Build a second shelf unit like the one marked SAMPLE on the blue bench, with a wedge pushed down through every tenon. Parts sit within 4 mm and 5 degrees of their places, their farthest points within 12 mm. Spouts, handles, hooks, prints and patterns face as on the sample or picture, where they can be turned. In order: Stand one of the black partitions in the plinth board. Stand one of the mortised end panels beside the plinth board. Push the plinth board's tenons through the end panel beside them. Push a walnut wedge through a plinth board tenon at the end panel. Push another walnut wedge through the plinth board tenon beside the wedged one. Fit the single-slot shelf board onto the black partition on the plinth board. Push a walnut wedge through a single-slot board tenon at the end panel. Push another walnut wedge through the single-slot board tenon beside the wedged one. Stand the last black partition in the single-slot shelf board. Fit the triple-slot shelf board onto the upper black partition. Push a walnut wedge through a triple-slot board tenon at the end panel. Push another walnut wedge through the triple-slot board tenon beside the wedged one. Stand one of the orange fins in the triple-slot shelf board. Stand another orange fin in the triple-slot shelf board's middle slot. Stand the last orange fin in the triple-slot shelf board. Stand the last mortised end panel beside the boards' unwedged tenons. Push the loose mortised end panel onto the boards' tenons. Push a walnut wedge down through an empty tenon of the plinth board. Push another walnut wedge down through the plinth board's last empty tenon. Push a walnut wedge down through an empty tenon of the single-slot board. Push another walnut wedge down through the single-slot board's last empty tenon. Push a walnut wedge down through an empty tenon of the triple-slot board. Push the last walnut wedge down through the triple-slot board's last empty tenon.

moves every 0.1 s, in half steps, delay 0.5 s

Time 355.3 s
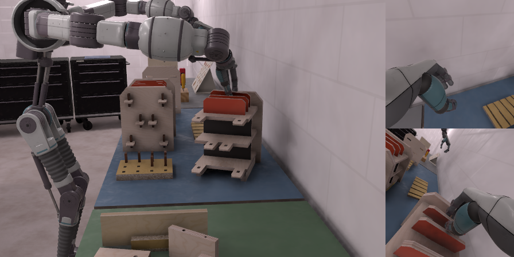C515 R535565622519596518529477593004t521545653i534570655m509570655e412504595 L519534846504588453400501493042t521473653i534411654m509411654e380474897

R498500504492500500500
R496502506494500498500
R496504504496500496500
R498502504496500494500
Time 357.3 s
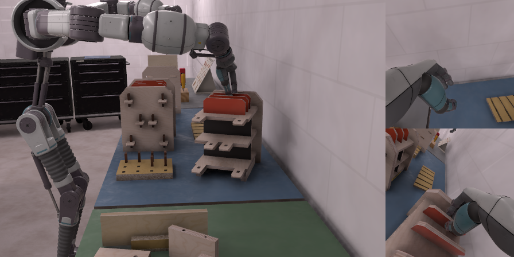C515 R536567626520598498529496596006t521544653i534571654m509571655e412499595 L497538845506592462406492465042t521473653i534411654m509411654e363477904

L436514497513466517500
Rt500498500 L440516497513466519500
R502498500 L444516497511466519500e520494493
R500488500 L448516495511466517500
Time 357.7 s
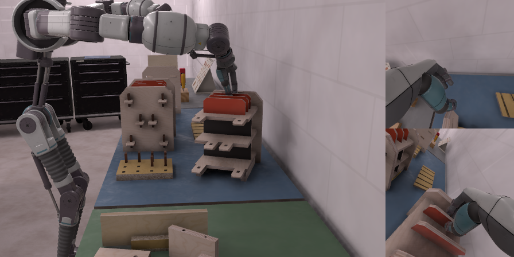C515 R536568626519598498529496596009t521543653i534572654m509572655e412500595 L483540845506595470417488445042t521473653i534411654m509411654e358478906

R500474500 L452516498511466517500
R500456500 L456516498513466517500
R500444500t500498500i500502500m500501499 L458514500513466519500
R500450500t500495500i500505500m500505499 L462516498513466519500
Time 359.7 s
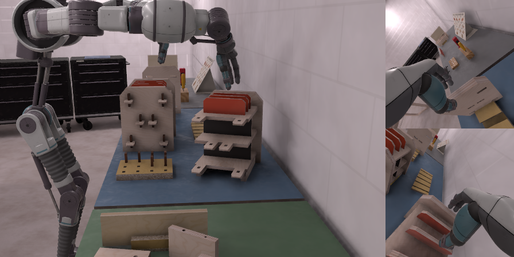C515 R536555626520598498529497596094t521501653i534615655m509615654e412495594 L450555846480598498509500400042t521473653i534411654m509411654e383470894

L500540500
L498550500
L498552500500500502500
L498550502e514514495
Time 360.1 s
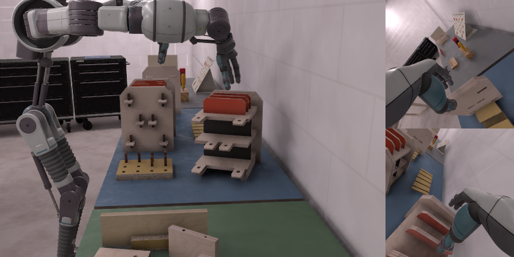C515 R536555626520598498529496596112t521492653i534624654m509624654e412495594 L450555846480598498508499400042t521473653i534411654m509411654e383470894

L500542502
L500530500
L500516498
L498506500
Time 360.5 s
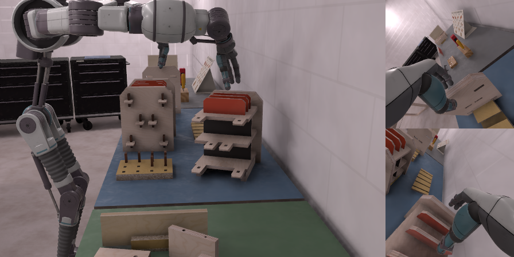C515 R536555626520598498529497596112t521492653i534624654m509624654e412495594 L449563846479598498508500400042t521473653i534411654m509411654e384473894

hold
Lt500498500i500501500m500501500
Lt500494500i500504500m500504500
hold
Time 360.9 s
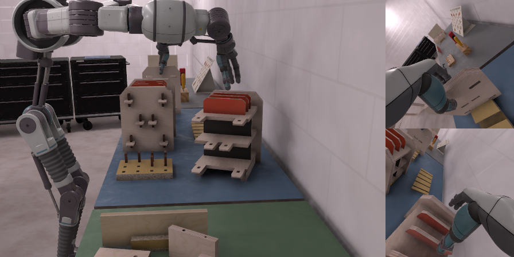C515 R536555626520598498529497596112t521492653i534624654m509624654e412495594 L449571846479598498508500400042t521473653i534411654m509411654e387475893

Lt500495500i500504500m500504500
Lt500496500i500504500m500504500
Lt500496500i500504500m500504500
Lt500496500i500504500m500504500
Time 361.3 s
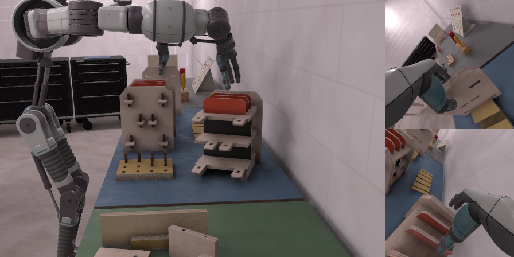C515 R536555626520598498529496596112t521492653i534624654m509624654e412495594 L449571846479598498508499400040t521472653i534412654m509412654e387476893

Lt500496500i500504500m500504500
Lt500501500i500504500m500504500
Li500505500m500505500
Lt501493498i499502499m499502499
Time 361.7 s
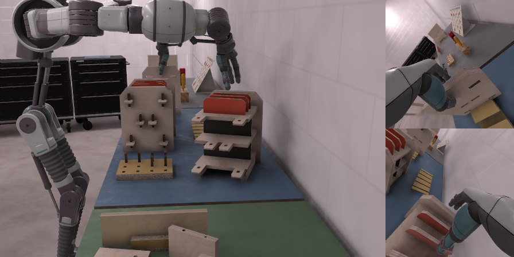C515 R536555626520598498529497596112t521492653i534624654m509624654e412495594 L449571846479598498508500400028t521466653i534417654m509417654e387476893

Lt502479495i499506498m499505498
Lt503469490i498510496m499510495
Lt503469488i498514495m499513494
Lt503469489i498515495m499515494
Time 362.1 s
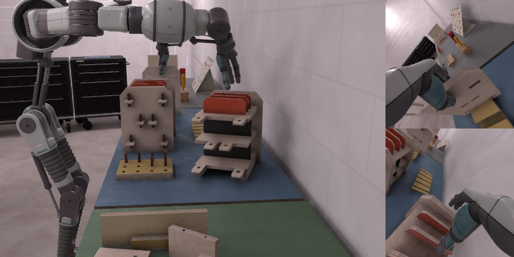C515 R536555626520598498529496596112t521492653i534624654m509624654e412495594 L449571846479598498508500400023t521465654i534421655m510421654e387476893

L500500500t503470489
hold
hold
R500482500 L500478500
R500464500 L500456500
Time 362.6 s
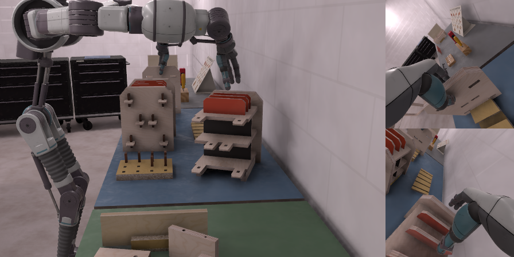C515 R536555626520598498529496596112t521492653i534624654m509624654e412495594 L449571846479598498508500400019t521461653i534422654m509422654e387476893

R500448500 L502434500e486470499
R496448500 L500418498
R496458498 L500410498
R498474498 L500406498
R500488498 L500400498502500500500e482466499
L500388498e480458497
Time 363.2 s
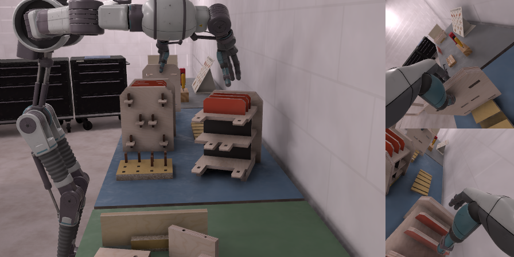C515 R537550626520598498529496596112t521492653i534624654m509624654e412494594 L450567846479598498508499400019t521461653i534422654m509422654e386475894

R500500500 L500382498e481440489
L500382498e479420481
Re500500500 L500382498e475408473
L500378498e472406469
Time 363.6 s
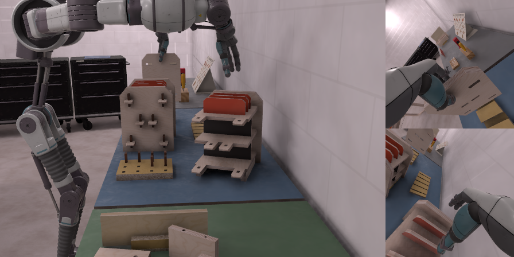C515 R536543626520598498529496596112t521492653i534624654m509624654e412491595 L449550846479598498508499400019t522461653i534422654m509422655e382469894

L498384498e470410466
L500388498e470412462
L502398498e472422465
L500414498e474436469
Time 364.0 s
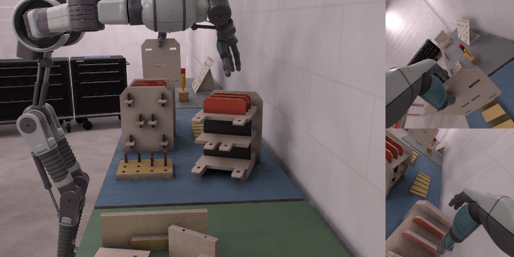C515 R536543626519598498529497596112t521492653i534624655m509624654e412491595 L450528846479598498508500400019t522461653i534422654m509422655e378458892

L498442500e483456475
L500460500e489472483
L500474500e492484492
Le496492496
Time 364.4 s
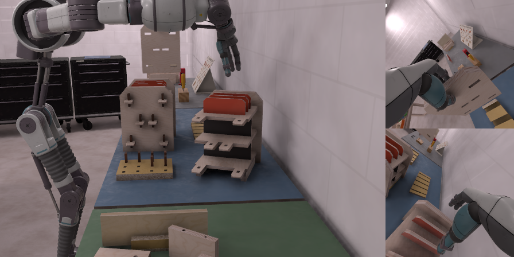C515 R537542626520598498529496596112t521492653i534624655m509624654e412491595 L450505846479598498508500400019t522461653i534422654m509422655e372440886

hold
hold
hold
hold
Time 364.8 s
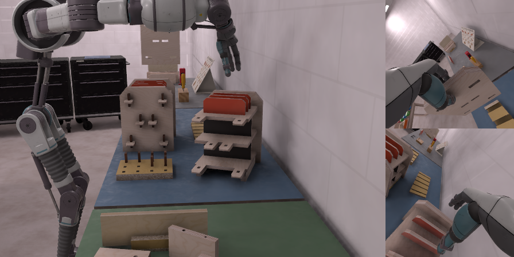C515 R537542626520598498529496596112t521492653i534624654m509624654e412491595 L450495846479598498508500400019t522461653i534422654m509422655e368430881

hold
R496500498 L500494498
hold
L498494498t502471489m499515493
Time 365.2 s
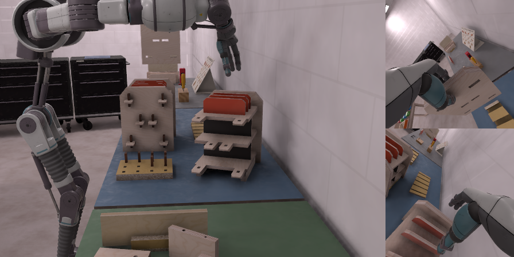C515 R537542626520598498529497596112t521492653i534624654m509624654e412491595 L450494846479598498508500400019t522461653i534422654m509422655e367430881

hold
L498492498
hold
hold
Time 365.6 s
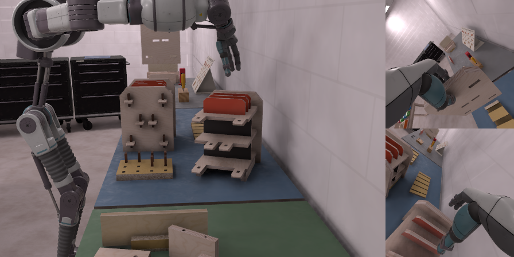C515 R536543626520598498529497596112t521492653i534624654m509624654e412491595 L450495846479598498508500400019t522461653i534422654m509422655e367430881

B500498500
B500496500
B500494500
B500492500
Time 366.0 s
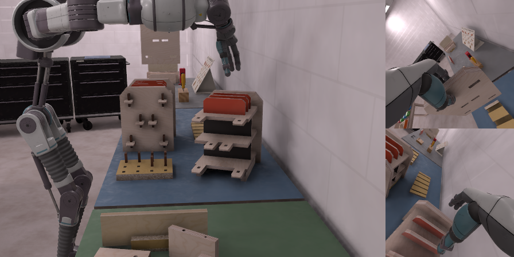C515 R536542626520598498529497596112t521492653i534624655m509624654e411491594 L449495846479598498508500400019t522461653i534422654m509422654e367430881

B500489500
B500487500
B500485500
B500483500
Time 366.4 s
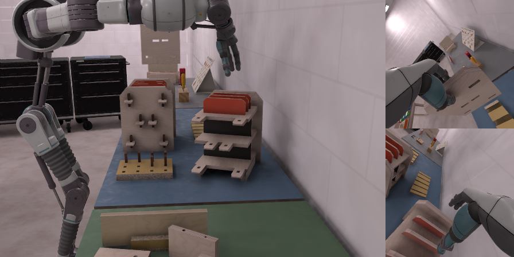C515 R536542625520598498529497596112t521492653i534624654m509624654e412491594 L450495845479598498508500400019t522461653i534422654m509422654e368430880

B500481500
B500479500
B500477500
B500475500
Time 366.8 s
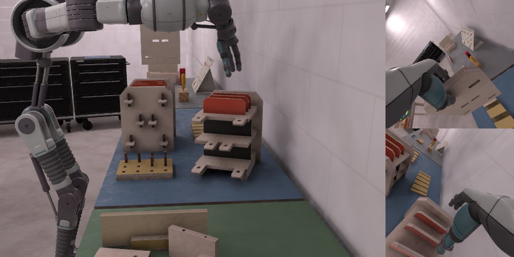C515 R537542621520598498529497596112t521492653i534624654m509624654e412491590 L450495840479598498508500400019t522461653i534422654m509422654e368430876

B500473500
B500472500
B500470500
Lt501471489 B500469500
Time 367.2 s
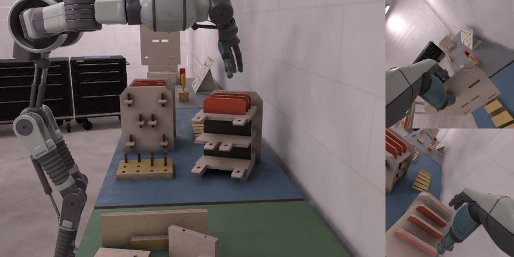C515 R537542613520598498529497596112t521492653i534624654m509624654e413491582 L451495833479598498508500400019t522461653i534422654m509422654e369430869

B500467500
B500465500
B500464500
B500463500
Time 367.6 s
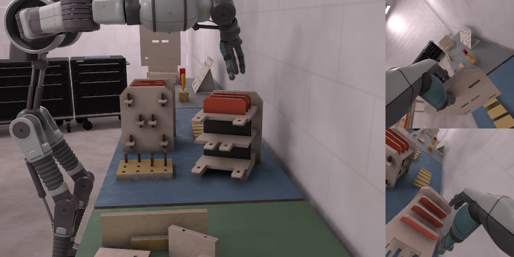C515 R538543602520598498529497596112t521492653i534624655m509624654e414491572 L452495822479598498508500400019t522461653i534422654m509422654e370430858

B501462500
B501461500
B500460500
B500459499
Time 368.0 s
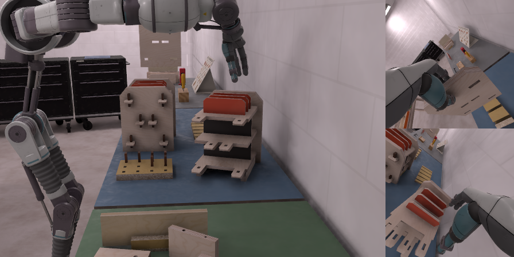C515 R540542588520598498529497596112t521492653i534624655m509624654e415491558 L453495808479598498508500400019t521461653i534422654m509422654e371430845

B500458499
B500457500
B500457500
B500457500
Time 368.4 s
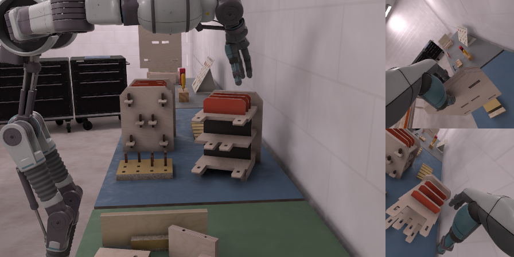C515 R541542573520598498529497596112t521492653i534624654m509624654e416491543 L455495793479598498508500400019t521461653i534422654m509422654e372430830

B500457500
B500456500
B500456500
B500456500
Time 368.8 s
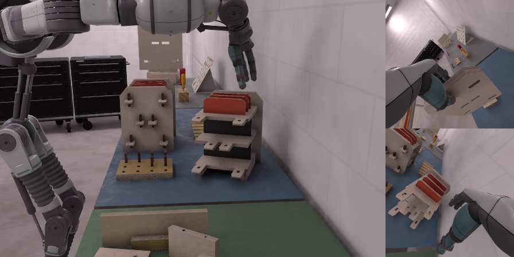C515 R543542555520598498529497596112t521492653i534624654m509624654e418491526 L456495775479598498508500400019t521461653i534422654m509422654e374430813

B500457500
B500457500
Lm499516492 B500457500
B501457500
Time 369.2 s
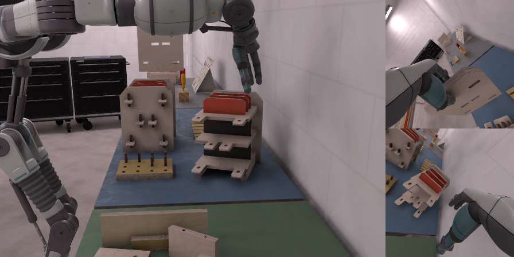C515 R544543538520598498529497596112t521492653i534624655m509624654e419491509 L458495758479598498508500400019t521461653i534422654m509422654e376430795

B501458500
B500459500
B500460500
B500461500
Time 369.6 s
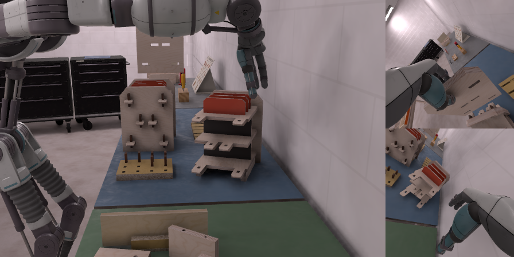C515 R546543518520598498529497596112t521492653i534624654m509624654e421491487 L460495738479598498508500400019t521461653i534422654m509422654e378430773

B500461500
B500462500
B500464500
B500466500
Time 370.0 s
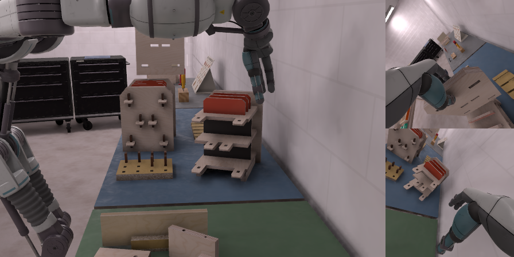C515 R548543503519598498529497596112t521492653i534624655m509624654e423491474 L461495723479598499508500400019t521461653i534422654m509422654e379430761

B500467499
B500468500
B500470500
B500471500
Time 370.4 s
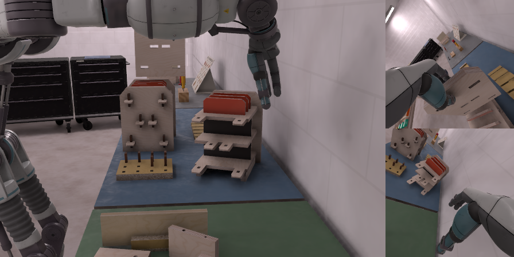C515 R549543488520598498529497596112t521492653i534624654m509624654e424491458 L462495708479598498508500400019t521461653i534422654m509422654e380430745

B500473499
B500475500
B500477500
B500479500
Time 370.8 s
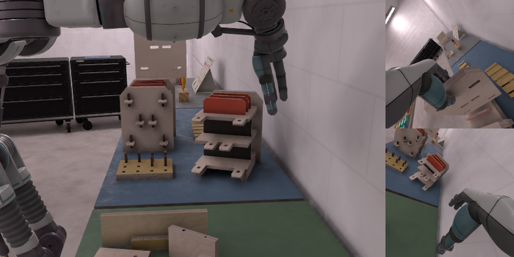C515 R550543474520598498529496596112t521492653i534624654m509624654e425491445 L464495695479598498508500400019t521461653i534422654m509422654e382430731

B500481500
B500483500
B500484500
B500486500
